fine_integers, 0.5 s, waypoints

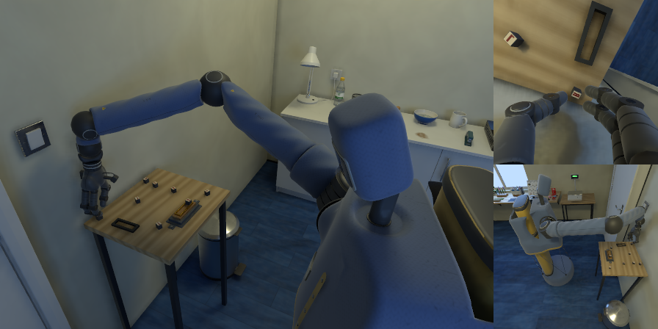R 935 -314 860, 8 3 -100, -7 100 3, 28, tips 0 -26 177, 15 25 178, -15 24 178. Base. Camera 216 491 1658, 16 -83 -54, -98 -21 2
93453,-31402,85998,-1096,30534,439,2836,0,-2627,17670,1517,2496,17823,-1517,2421,17761,0,0,0

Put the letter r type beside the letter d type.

93420,-31318,84616,-1117,30489,429,2848,0,-2526,17673,1517,2445,17810,-1517,2325,17809,7,5,8
